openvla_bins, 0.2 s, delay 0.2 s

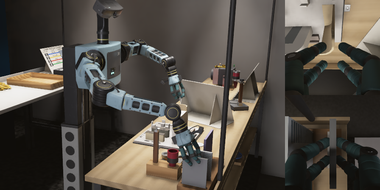R 215 270 1488, 41 91 5, -39 22 -89, 4, tips 18 -9 131, 19 11 131, -19 11 131, -19 -10 131. L 229 8 2236, 31 95 6, 43 -20 88, 19, tips 19 17 131, 19 -18 131, -19 -17 131, -19 17 131. Base. Camera 743, 2 -97 -25

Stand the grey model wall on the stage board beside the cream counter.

128 109 123 128 128 128 0 128 128 128 128 128 128 128 128 128 128 128 128 128 128 128 128 128 128 44 128 128 128 128 128 128 128 128 128 128 128 128 128 128 128
